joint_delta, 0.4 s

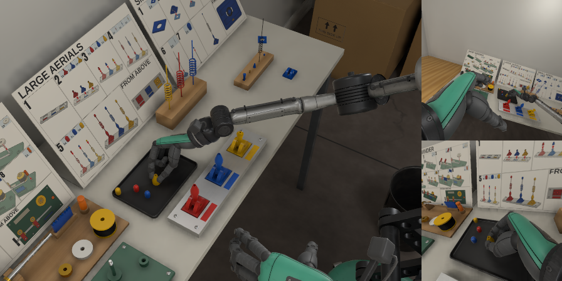R joints 53 18 -44 54 45 -28 54, 723 -86 28, 24 67 -70, 94 -34 0, 1, tips 15 35 124, 16 57 126, 6 44 71, -10 40 63, -21 39 57. L joints 9 40 37 137 85 -79 49, 408 246 371, 21 -80 -57, -98 -14 -17, 96, tips 15 12 123, 21 -106 124, 4 -106 125, -13 -107 122, -28 -104 102. Torso joints 237. Base. Camera 423 661 1081, 13 -64 -76, -98 -20 0

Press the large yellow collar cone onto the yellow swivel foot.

R499508505524489482514499t501515495i502486494m500500496r500500496l500501496 B500500500
